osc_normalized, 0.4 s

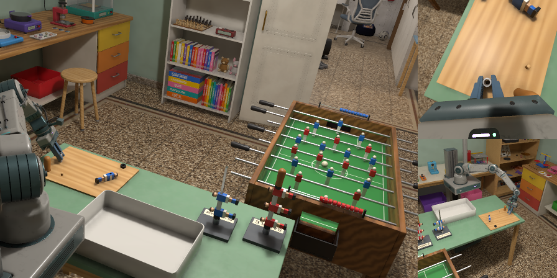R 660 250 37, 16 -47 -87, -95 -32 0, 17. Base. Camera -711 -593 1011, 87 14 -46, 24 -96 15

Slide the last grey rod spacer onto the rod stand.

[0.000, -0.004, 0.131, 0.000, 0.000, 0.000, 0.99, 0.000, 0.000, 0.000]
